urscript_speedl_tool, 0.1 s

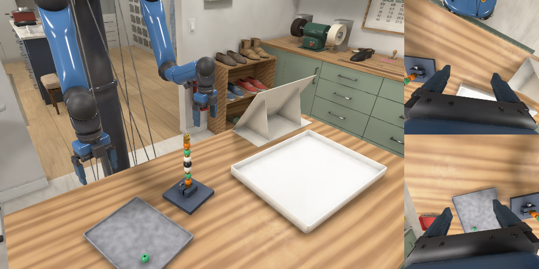R -321 538 658, 0 100 0, 66 0 75, 94. L 14 539 1009, 0 100 0, 66 0 75, 94. Base. Camera 730, 0 52 85, 100 0 0

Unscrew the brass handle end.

speedl(in_tool([0.000, 0.000, 0.000, 0.00, 0.00, 0.00]), a=5) # right
rq_move(0) # right
speedl(in_tool([0.000, 0.000, 0.000, 0.00, 0.00, 0.00]), a=5) # left
rq_move(0) # left
set_base([-0.005, -0.001, 0.00])
